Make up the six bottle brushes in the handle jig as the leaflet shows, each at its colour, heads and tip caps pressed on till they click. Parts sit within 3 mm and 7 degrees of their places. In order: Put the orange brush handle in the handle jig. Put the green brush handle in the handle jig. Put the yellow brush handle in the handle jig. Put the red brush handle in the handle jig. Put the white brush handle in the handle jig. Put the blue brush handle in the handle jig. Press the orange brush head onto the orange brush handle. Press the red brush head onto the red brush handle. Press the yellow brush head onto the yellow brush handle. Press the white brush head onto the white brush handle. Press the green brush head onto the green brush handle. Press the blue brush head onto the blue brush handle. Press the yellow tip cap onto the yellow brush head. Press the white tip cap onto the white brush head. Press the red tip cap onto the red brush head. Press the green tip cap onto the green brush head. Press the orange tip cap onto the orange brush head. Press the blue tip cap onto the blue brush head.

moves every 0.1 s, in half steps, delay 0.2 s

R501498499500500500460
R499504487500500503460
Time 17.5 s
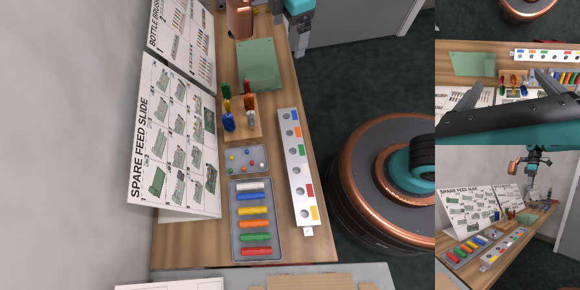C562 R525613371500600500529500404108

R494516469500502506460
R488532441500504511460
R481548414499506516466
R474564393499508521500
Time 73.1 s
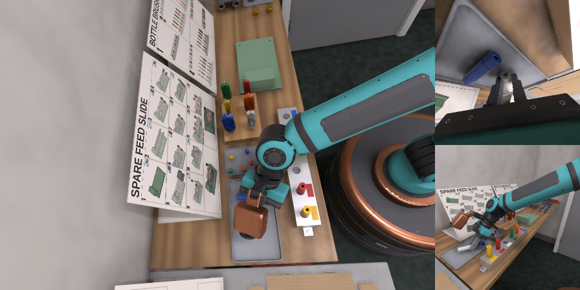C562 R496675280473582450588500453019

R507444507510492510500
R513454516518486518500
R520462523530478527500
R527470530541472532500
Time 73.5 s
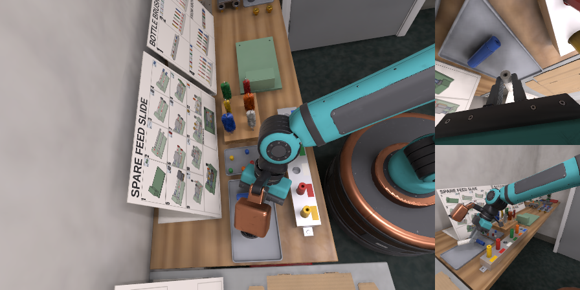C562 R497667281471583453590507457019

R534472537552464538500
R538472544562458539500
R543472548569454541500
R541470549574454539500
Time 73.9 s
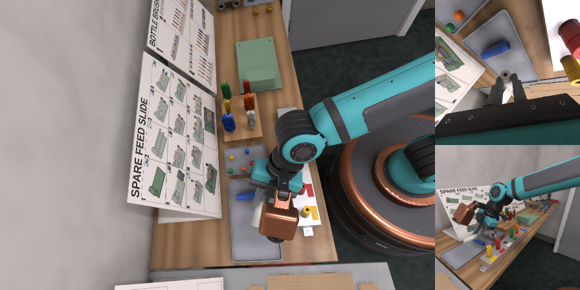C562 R503662288459587473591539486019

R544472549575454535500
R544472549578454529500
R547474549579454525500
R548472548582456522500
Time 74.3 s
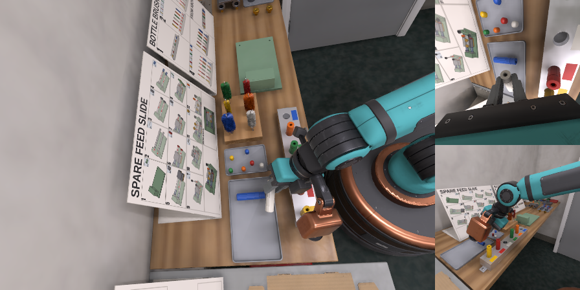C562 R509659296447584495581553526019

R550474546584460518500
R550474544582462514500
R548480539575468510500
R545484534566474507500
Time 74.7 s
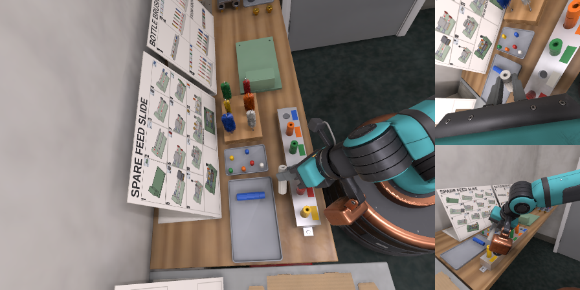C562 R518654304434572521560535572019

R538488527555480504500
R531494520544484501500
R526500517535488498500
R521510513528492500500
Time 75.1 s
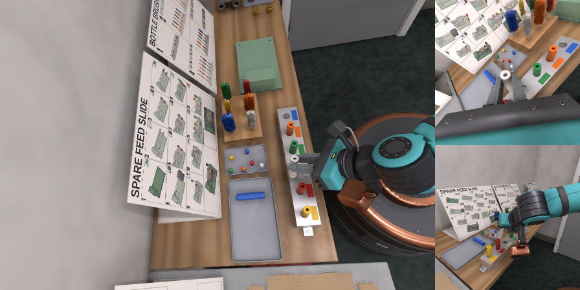C562 R524652309429562533551513585019

R517520508520494500500
R511528506511498500500
R507522504506498500500
R504512501503500500500
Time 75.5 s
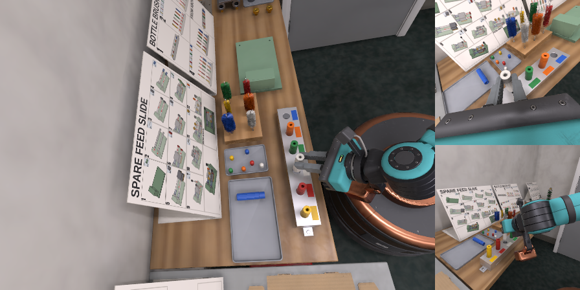C562 R527655310427558538547501588019

hold
hold
hold
R500500500
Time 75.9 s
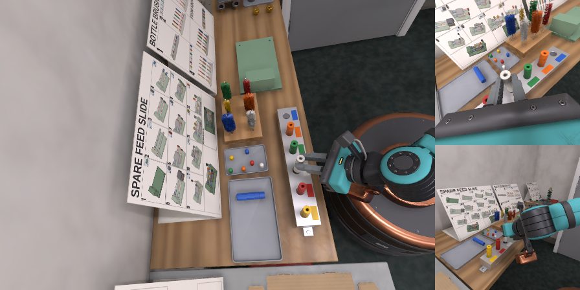C562 R527657310428557539547500588019

R500502500501500499500
R501506501
R501508501
R501510501
R501512501
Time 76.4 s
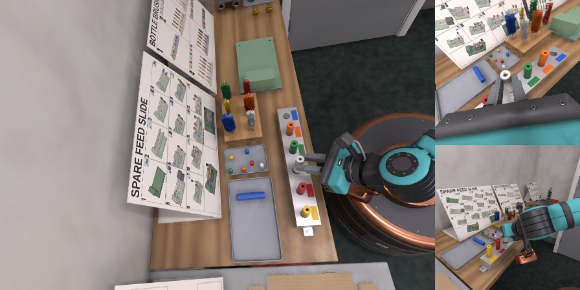C562 R527658311428557539547499588019

R501512501
R501512501
R503512500
R503512500
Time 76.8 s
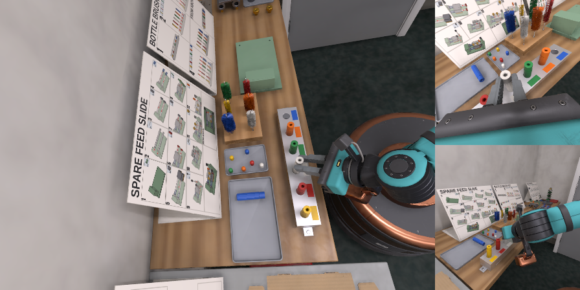C562 R527661311428557539547499588019

R503512500
R503514500
R503514500
R503512500
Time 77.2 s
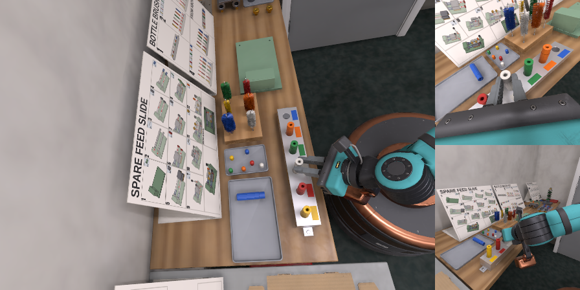C562 R527663311428557539547499588019

R503512500
R503512500
R503512500
hold
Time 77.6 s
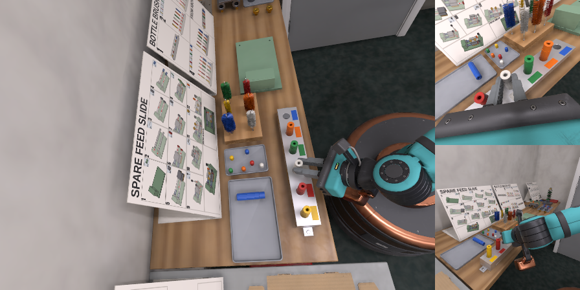C562 R527666311428557539547499588019

hold
R501500501
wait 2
R503498500500500500510
R503498500500500500506
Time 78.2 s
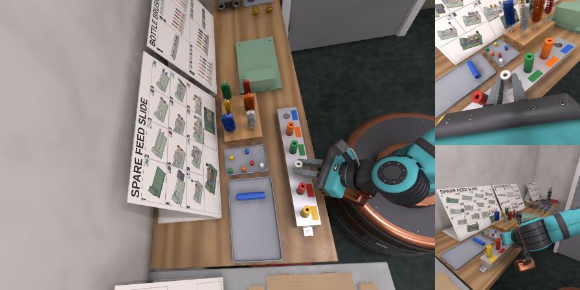C562 R527667311428557539547499588019

hold
R510490496
R521476490
R530462484
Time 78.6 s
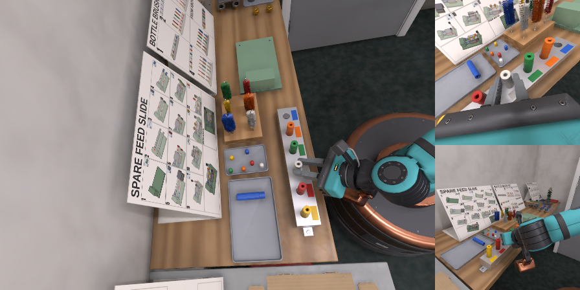C562 R527667310428557539547499588025

R532456481499502501500
R524460482493504504500
R513466484486510506500
R496470487475516509500
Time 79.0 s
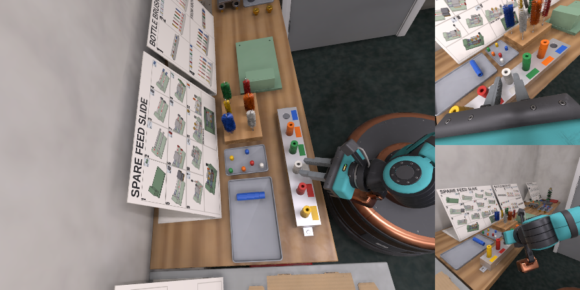C562 R532660308428557539548500588025

R484470487466524511500
R473470487455532517500
R463470486446540520500
R455474489438546523500
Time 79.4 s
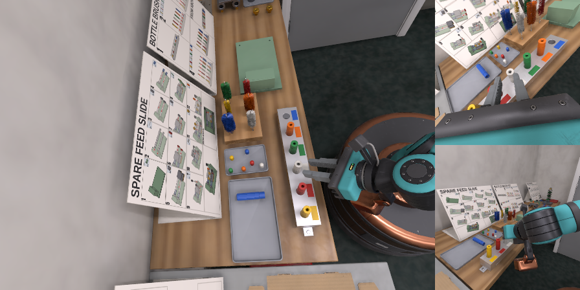C562 R530656305429560537558519579025

R450478490434550524500
R449486492432552526500
R452494492432554523500
R452504492432554523500
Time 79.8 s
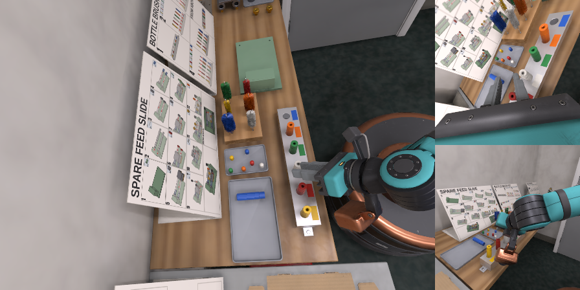C562 R522652303431564534572552546025

R456510490432556520500
R458518489432556520500
R462522487434558519500
R465526485435558517500
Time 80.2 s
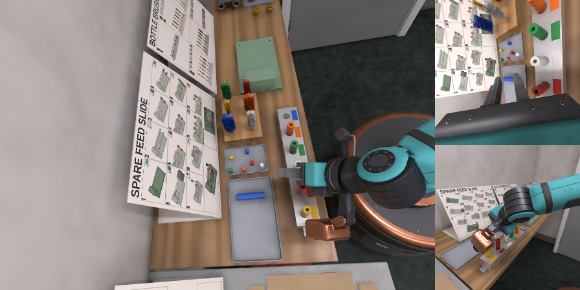C562 R514654301434569529571570496025

R467528482435560517500
R472532480435560514500
R472532480435562514500
R474534480438562512500
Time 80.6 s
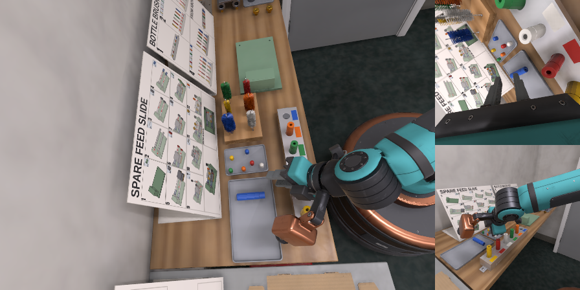C562 R507659298437573525554565446025

R474534480441562512500
R479532482446556509500
R482528485453548507500
R487520487463538506500
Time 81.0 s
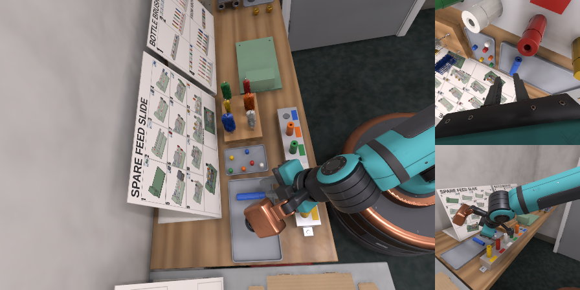C562 R503664295440577520528544415025

R490514490473530504500
R494508494483520503500
R497504497490510501500
hold
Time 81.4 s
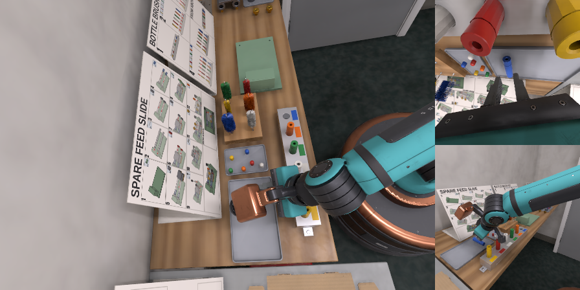C562 R501668293442580517506525403025

hold
hold
R499514504
R497530508
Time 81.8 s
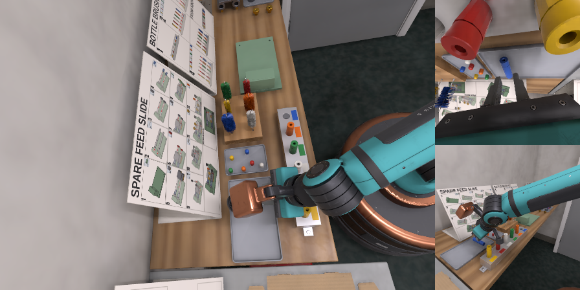C562 R500669293442580516503522403025

R494542511500502500500
R494542511
R494534509
R496524507
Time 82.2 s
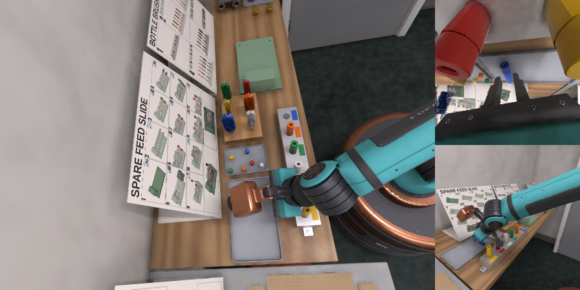C562 R499675294442580517503522403025

R499512504
hold
R501500501
hold
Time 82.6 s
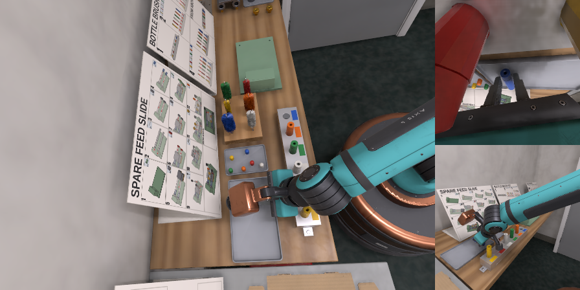C562 R499678295442580517503522403025

hold
R503498500500500500475
hold
hold
hold
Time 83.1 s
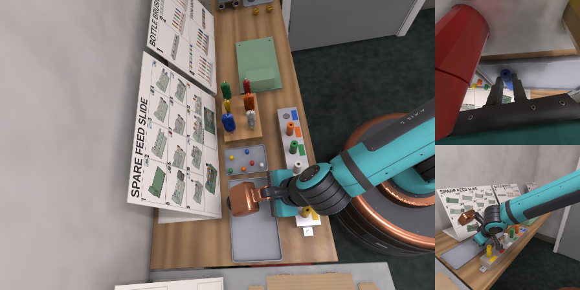C562 R499678295442580517503522403019

R503488497
R506468494
R510452490
R513442490500498500500
R511446494503496500500
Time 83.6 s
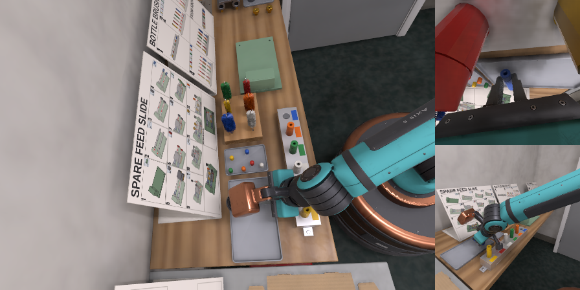C562 R499675294442580517503523403019

R513452504508490500500
R513462516516482499500
R516466527523474497500
R517472540531464497500
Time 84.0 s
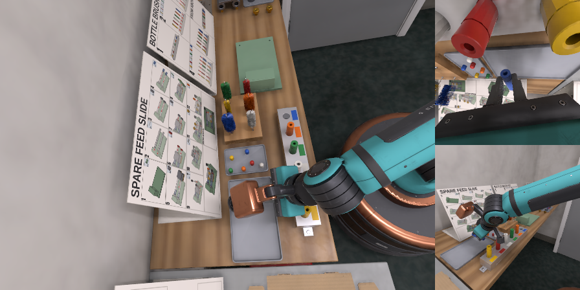C562 R501667294442579517508527404019

R521474552540454494500
R524472564549446493500
R527472569554442491500
R527472575558440490500
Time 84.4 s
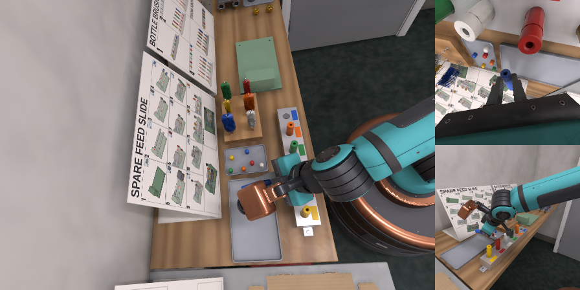C562 R505662303439577520536549420019

R529472573559438488500
R530474575561438490500
R530472575562440488500
R530472575562442488500
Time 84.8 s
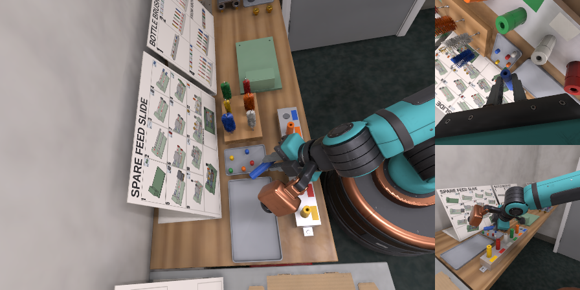C562 R509657316435573523562568460019

R527474575562442486500
R527474575564442484500
R526478573566444484500
R524480575568446486500
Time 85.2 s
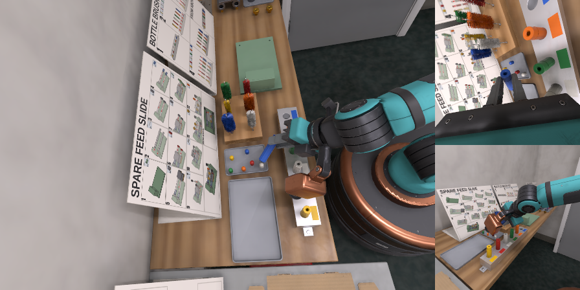C562 R513654327433569525572569503019

R522484575569448484500
R523486573571450483500
R526490571571452483500
R529492565566456481500
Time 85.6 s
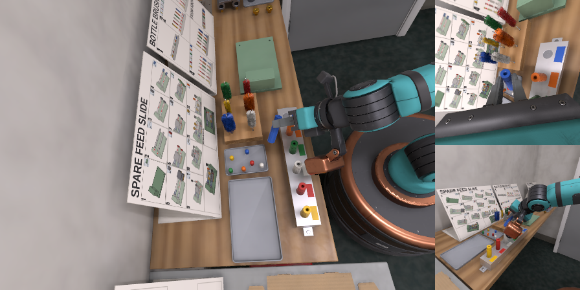C562 R517651340430564530569551552019

R533496558559462483500
R533500547549470484500
R531500537540476486500
R528504528531482489500
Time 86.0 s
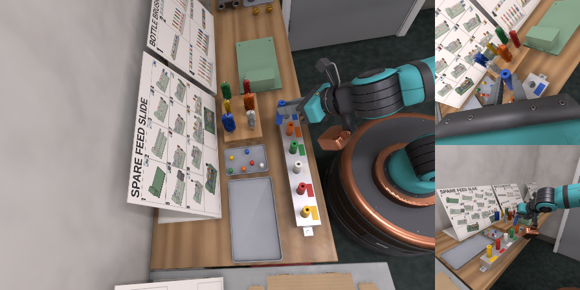C562 R522651351427559536555517582019

R524510521524486490500
R518520515518490493500
R513528510513494496500
R507528507
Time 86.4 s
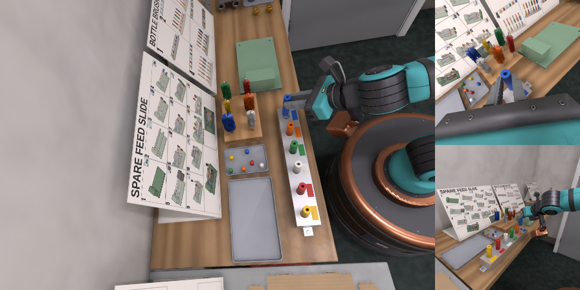C562 R525652354427557538548503587019

R504518504
hold
R503500500500498500500
hold
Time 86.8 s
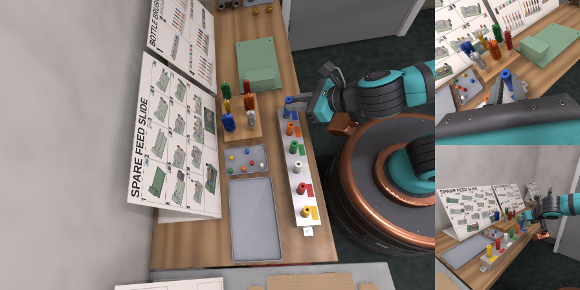C562 R526656355428557539547500588019

hold
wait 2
R500500500
R501504501
R501508501
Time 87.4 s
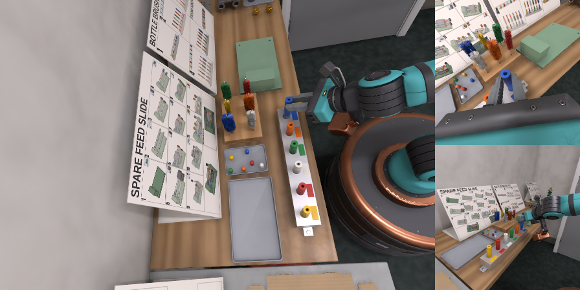C562 R526656355427557538546500589019

R501510501
R501512501
R501512499
R501512499
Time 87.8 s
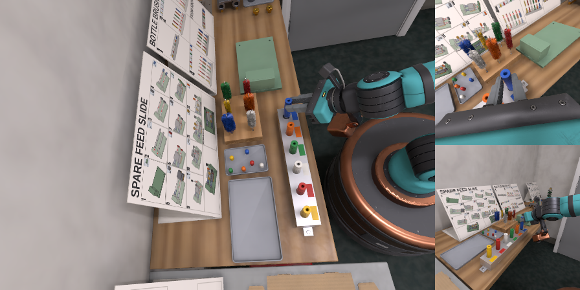C562 R526659355427557538546500589019

R501512499
R503514500
R501514501
R501512501
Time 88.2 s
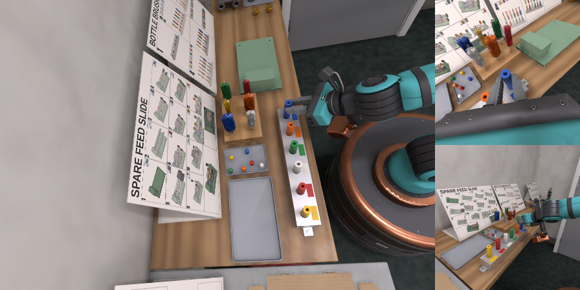C562 R526661355427557538546500589019

R501514501
R501514501
R503514500
R503512500
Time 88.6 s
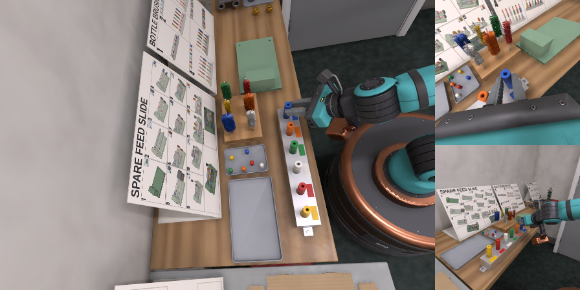C562 R526664355427557538546500589019

R503512500
R501510501
hold
hold
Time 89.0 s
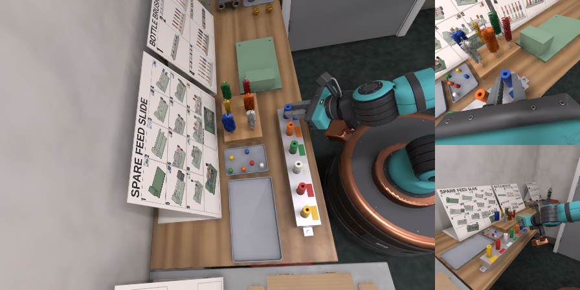C562 R526666355427557538546500589019

hold
R503498500501500499510
hold
hold
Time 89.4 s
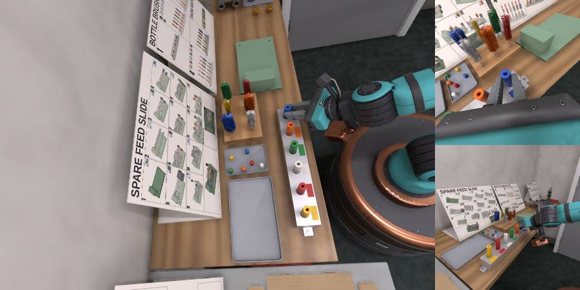C562 R526666355427557538546500589029

R508490497
R520478491
R530466487
R532460484
